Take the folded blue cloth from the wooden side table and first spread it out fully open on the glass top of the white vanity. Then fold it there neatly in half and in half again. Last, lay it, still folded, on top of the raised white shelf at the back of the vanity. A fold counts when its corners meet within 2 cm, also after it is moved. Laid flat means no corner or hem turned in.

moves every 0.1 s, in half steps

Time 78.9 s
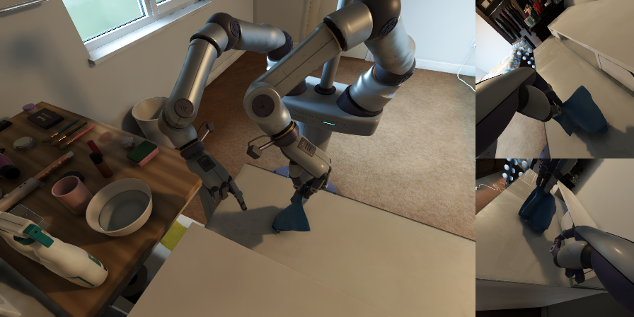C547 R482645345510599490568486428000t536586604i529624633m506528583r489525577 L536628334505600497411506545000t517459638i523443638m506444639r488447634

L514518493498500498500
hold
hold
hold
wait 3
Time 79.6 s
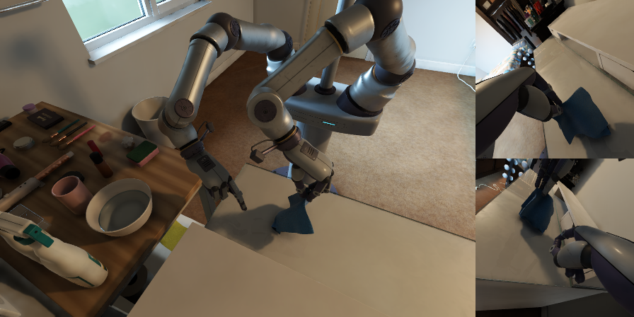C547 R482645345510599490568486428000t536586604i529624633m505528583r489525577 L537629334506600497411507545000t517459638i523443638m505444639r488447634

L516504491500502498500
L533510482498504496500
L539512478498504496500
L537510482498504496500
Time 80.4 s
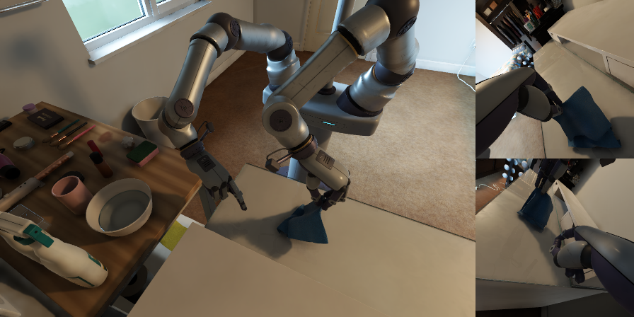C547 R482645345510599490568486428000t536586604i529624633m506528583r489525577 L546632329509600495413510548000t517459638i523443638m505444639r488447634

hold
hold
hold
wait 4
L516500491500502500500
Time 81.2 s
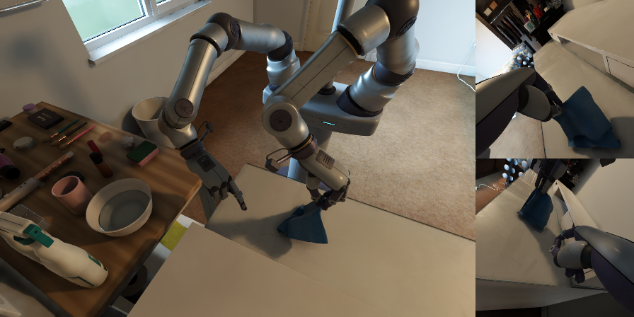C547 R482645345510599490568486428000t536586604i529624633m506528583r489525577 L546632329509600495413510548000t517459638i523443638m506444639r488447634

L531502482500504500500
L537502476500504500500
L533502480498504500500
L521500487
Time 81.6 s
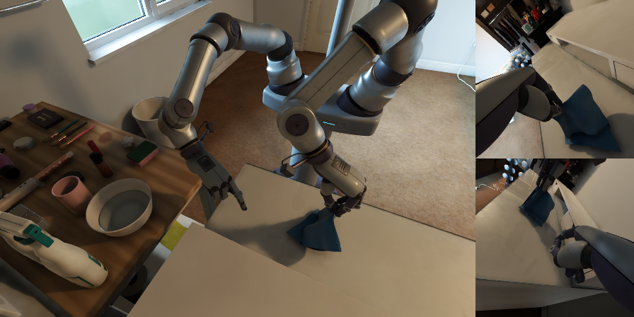C547 R482645345510599490568486428000t536586604i529624633m505528583r489525577 L554632325509599495414510551000t517459638i523443638m506444639r488447634

L506500496
hold
hold
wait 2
L498496502502510500500
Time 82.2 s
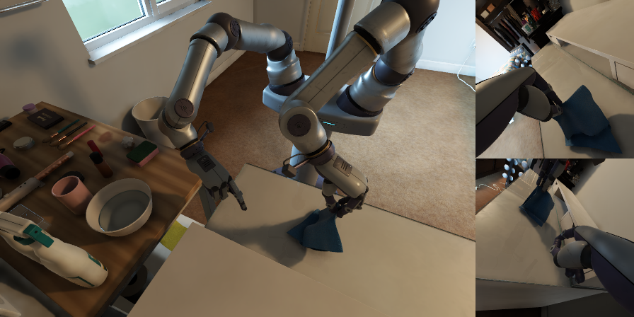C547 R482645345510599490568486428000t536586604i529624633m505528583r489525577 L554632324509599494415510551000t517459638i523443638m505444639r488447634

L494492506502520500500
L492490508502528502500
L490492507500532502500
L488496509502534502500
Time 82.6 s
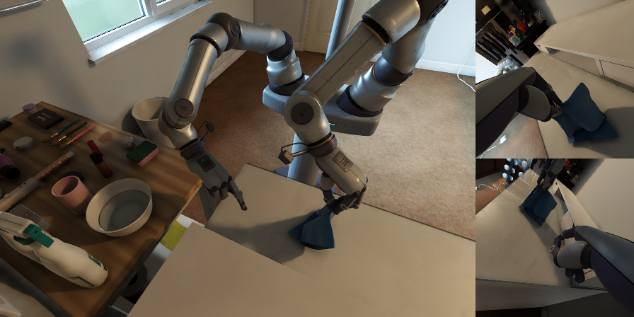C547 R482645345510599490568486428000t536586604i529624633m506528583r489525577 L552630326506600494428509569000t517459638i523443638m506444639r488447634

L486500509502534502500
L490502507502528502500
L492502506502520502500
L496502504500512500500
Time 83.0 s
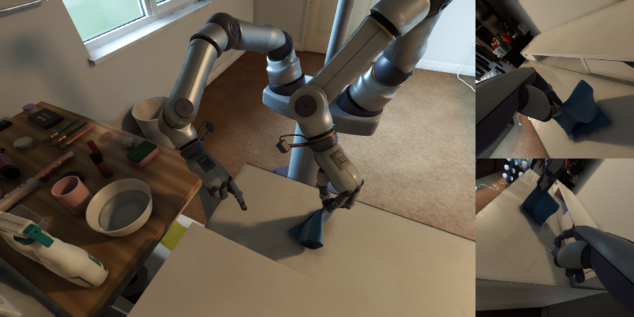C547 R482645345510599490568486428000t536586604i529624633m506528583r489525577 L549631327504600494442507581000t517459638i523443638m505444639r488447634

L500500502500504500500
hold
hold
hold
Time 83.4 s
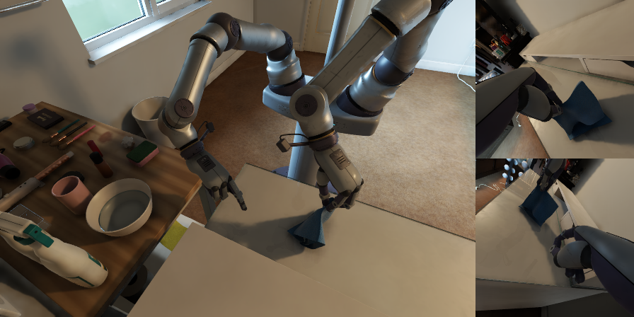C547 R482645345510599490568486428000t536586604i529624633m506528583r489525577 L549631328504600494443507582000t517459638i523443638m505444639r488447634

hold
hold
hold
hold
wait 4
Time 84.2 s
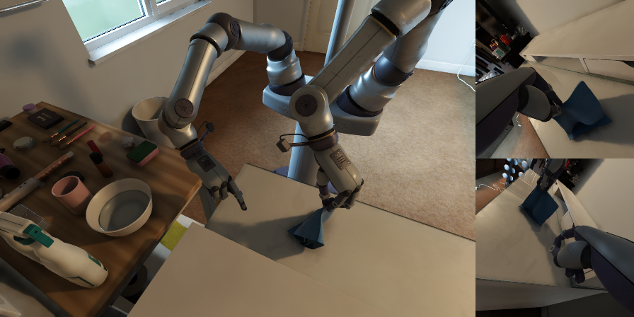C547 R482645345510599490568486428000t536586604i529624633m505528583r489525577 L549630328504600494442507582000t517459638i523443638m505444639r488447634

L498490502500504500500
L496482504500506500500
L496480506500506500500
L498484506500506500500
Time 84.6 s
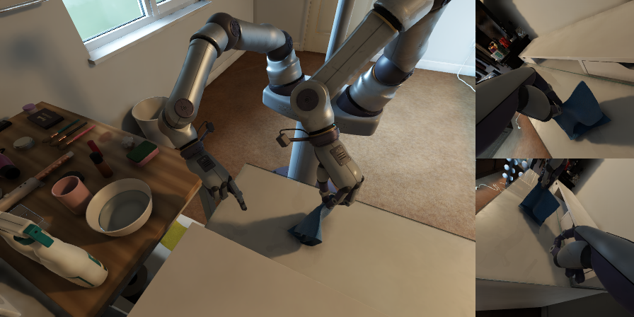C547 R482645345510599490568486428000t536586604i529624633m506528583r489525577 L549628328504600494445507583000t517459638i523443638m505444639r488447634

L498490504
hold
L500500500
hold
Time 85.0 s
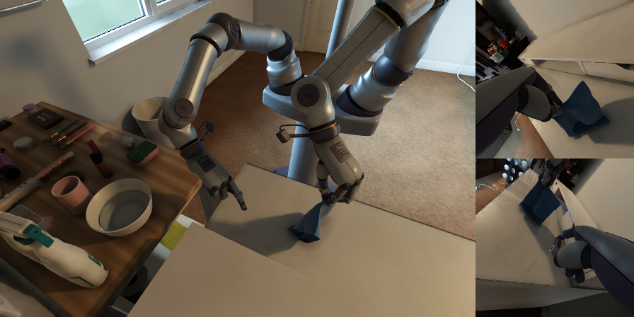C547 R482645345510599490568486428000t536586604i529624633m505528583r489525577 L548626329504600494447507584000t517459638i523443638m505444639r488447634

hold
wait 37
L498514504500502500500
L498528504500504500500
L506536498
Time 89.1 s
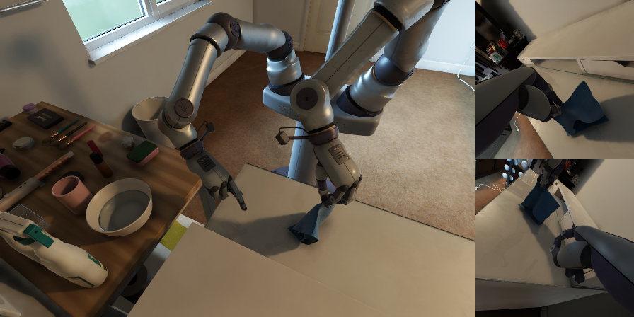C547 R482645345510599490568486428000t536586604i529624633m505528583r489525577 L548629329504600494448507585000t517459638i523443638m505444639r488447634

L517536489498502500500
L525536481496502498500
L529534479496500498500
L529534479
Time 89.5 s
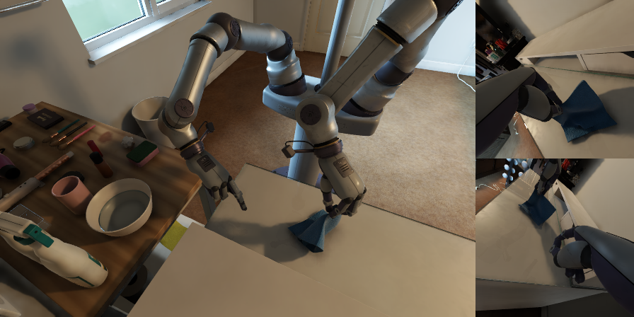C547 R482645345510599490568486428000t536586604i529624633m506528583r489525577 L553637326505600492448509585000t517459638i523443638m505444639r488447634

L525534481496500498500
L523536481
L519536485496498498500
L517538485496498498500
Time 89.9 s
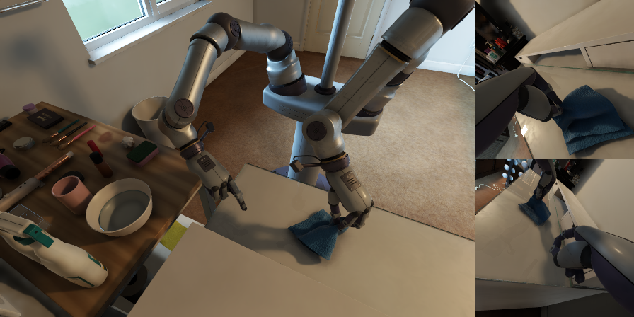C547 R482645345510599490568486428000t536586604i529624633m505528583r489525577 L558645322506599490448512585000t517459638i523443638m506444639r488447634

L515538487496498498500
L517536487496498498500
L513532489496500498500
L508520492
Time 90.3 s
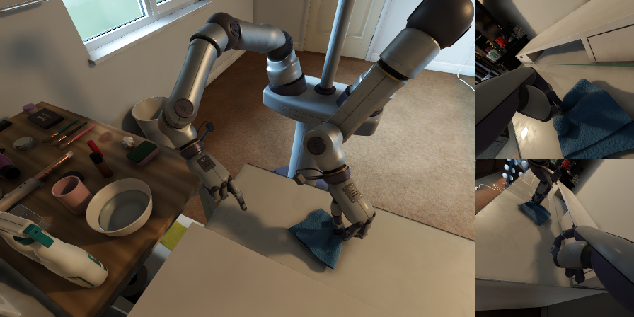C547 R482645345510599490568486428000t536586604i529624633m506528583r489525577 L562653319508599487448515584000t517459638i523443638m505444639r488447634

L502506498498500500500
hold
hold
L494476504504500502500
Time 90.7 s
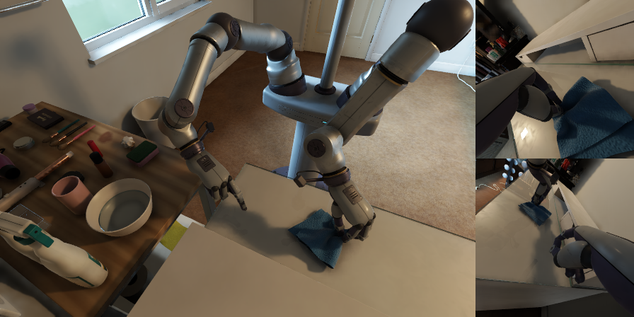C547 R482645345510599490568486428000t536586604i529624633m505528583r489525577 L562653319508599487448516584000t517459638i523443638m506444639r488447634

L488450509506500504500
L483432513508500504500
L481426515510500505500
L473418517508506504500
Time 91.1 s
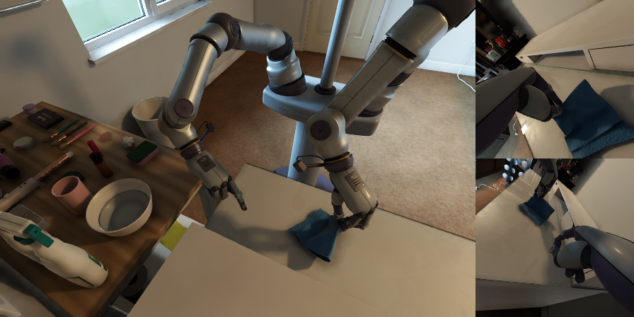C547 R482645345510599490568486428000t536586604i529624633m505528583r489525577 L559640322505600492447509584000t517459638i523443638m505444639r488447634

L467416518506514502500
L463416520506518502500
L461420522506520502500t503467485
L465430518504518500500
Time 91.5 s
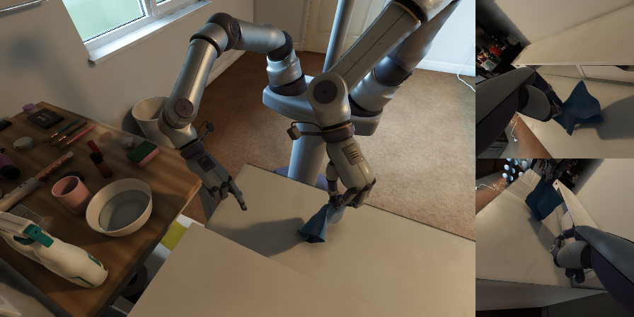C547 R482645345510599490568486428000t536586604i529624633m505528583r489525577 L550621326501600496458504591000t517459638i523443638m506444639r488447634

L475452513502516500500
L484472507504524504500
L490490505504534506500
L492496504504540508500
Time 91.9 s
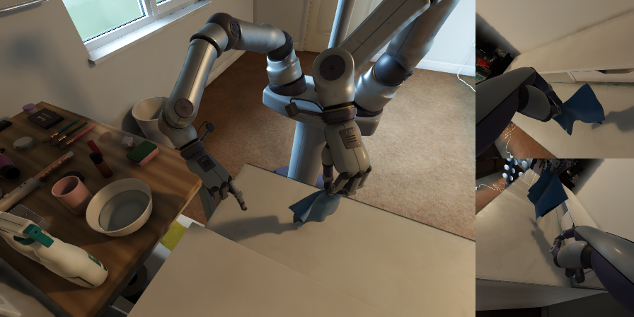C547 R482645345510599490568486428000t536586604i529624633m506528583r489525577 L546615328499600498475501597000t517459637i523443638m505444639r488447634

L490496505506546508500
L488496503504550508500
L486496505503554510500
L484496507501556510500
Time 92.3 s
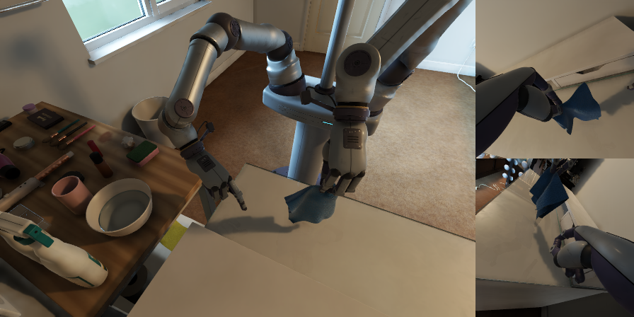C547 R482645345510599490568486428000t536586604i529624633m505528583r489525577 L543614329493600503513498599000t517459637i523443638m506444639r488447634

L484494507499558510500
L482494507499562510500
L480494509497562510500
L478494509494562510500
